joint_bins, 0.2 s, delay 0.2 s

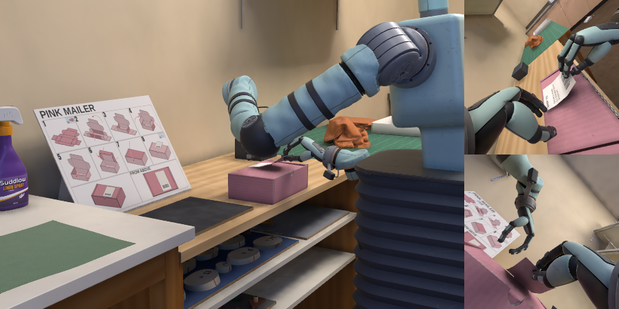R joints 7 16 -51 110 -69 -64 109, 436 -50 865, 88 4 -47, 47 -5 88, 0, tips 13 36 104, 18 44 105, 4 45 105. L joints 53 30 -39 94 86 -84 10, 506 27 877, 0 0 -100, -38 93 0, 28, tips 13 -19 105, 18 -59 105, 3 -60 105. Torso joints 240. Base. Camera -342 1461 1196, 53 -83 -19, -85 -53 0

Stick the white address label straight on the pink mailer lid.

128 128 128 128 128 128 128 0 128 128 128 128 128 128 128 128 128 129 121 126 119 125 133 118 88 128 128 128 128 128 128 128 128 128 128 128 128 128
